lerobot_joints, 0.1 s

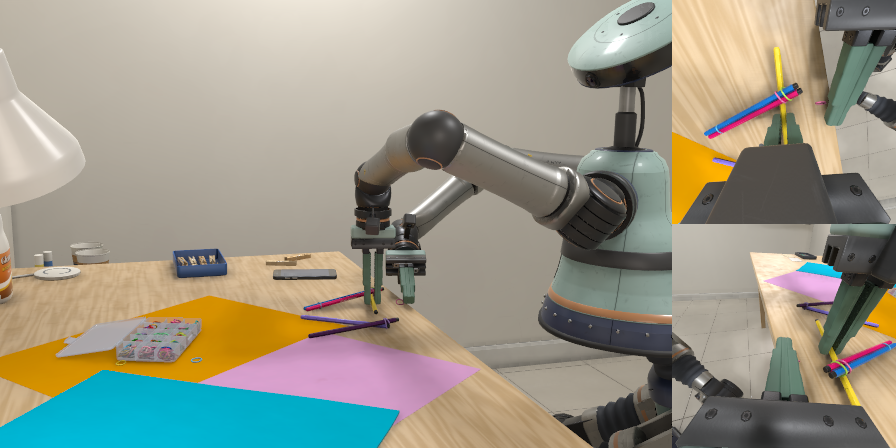R joints 99 -6 -131 65 -153 -54 65, 378 203 20, -45 82 -35, 88 47 -2, 0. L joints -53 136 47 104 113 -71 -11, 435 243 20, -1 0 -100, -84 -54 0, 7. Torso joints 126. Camera -229 1531 417, 49 -85 -17, -87 -50 0
{"right_j1.pos": 98.7, "right_j2.pos": -5.9, "right_j3.pos": -131.0, "right_j4.pos": 65.3, "right_j5.pos": -153.4, "right_j6.pos": -53.9, "right_j7.pos": 65.0, "right_grip.pos": 0, "left_j1.pos": -52.9, "left_j2.pos": 136.2, "left_j3.pos": 46.9, "left_j4.pos": 103.9, "left_j5.pos": 113.0, "left_j6.pos": -70.6, "left_j7.pos": -11.4, "left_grip.pos": 9, "t1.pos": 126.4}

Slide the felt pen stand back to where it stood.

{"right_j1.pos": 98.6, "right_j2.pos": -5.9, "right_j3.pos": -131.0, "right_j4.pos": 65.3, "right_j5.pos": -153.4, "right_j6.pos": -53.9, "right_j7.pos": 65.0, "right_grip.pos": 0, "left_j1.pos": -53.3, "left_j2.pos": 137.9, "left_j3.pos": 46.6, "left_j4.pos": 102.1, "left_j5.pos": 114.1, "left_j6.pos": -70.1, "left_j7.pos": -6.2, "left_grip.pos": 0, "t1.pos": 126.4}
